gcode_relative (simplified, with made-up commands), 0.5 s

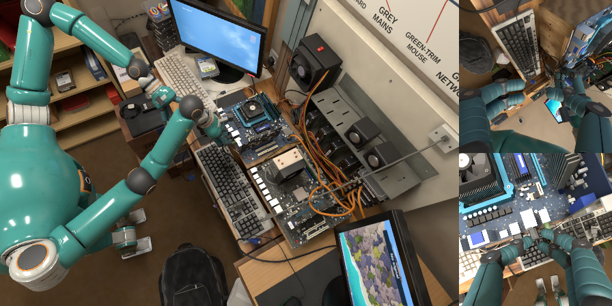R 678 8 977, 43 -8 -90, -17 -99 1, 8, tips 0 -12 143, 12 17 146, -12 10 145. L 556 107 1001, 43 -64 -63, 81 -4 59, 30, tips 0 24 130, 12 -23 131, -12 -23 131. Base. Camera 530 -395 1776, 16 38 -91, 94 -34 2

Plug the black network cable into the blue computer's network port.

T1 G91 G1 X0.5 Y0.2 Z0.2 A-0.1 B-0.3 C0.2 S18.6
T1 M100 (thumb) 0.0 37.8 -1.4
T1 M100 (index) 0.0 -8.7 -0.9
T1 M100 (middle) 0.0 -43.2 0.4
